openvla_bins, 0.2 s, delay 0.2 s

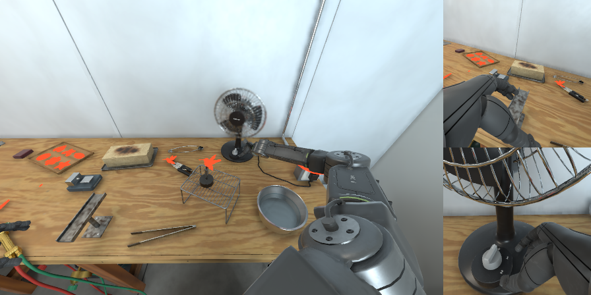R 116 27 839, -57 47 67, 39 -56 73, 28, tips 12 11 104, 12 67 105, 5 37 63, -8 33 56, -18 33 51. L -446 209 324, 58 24 78, 63 48 -62, 78, tips 13 6 104, 20 -85 105, 5 -84 106, -8 -34 55, -18 -33 50. Base. Head -36 38. Camera 1375, 0 -79 -61

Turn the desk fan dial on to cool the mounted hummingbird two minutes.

120 128 132 128 128 128 71 128 128 128 128 128 128 128 128 127 128 128 127 128 128 127 128 128 128 128 128 128 246 128 128 128 128 128 128 128 128 128 128 128 128 128 128 128 128 128 128 128 128
